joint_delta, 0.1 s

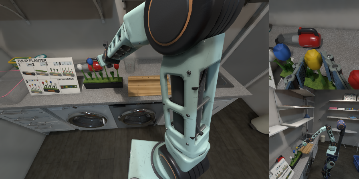R joints -31 20 9 110 27 -7 151, 563 421 268, 65 51 -56, 62 -79 0, 35. Torso joints 429. Base. Camera -3 142 651, 64 6 -77, 9 -100 0

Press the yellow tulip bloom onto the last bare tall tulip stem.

R478491474493514518492492 B500500500
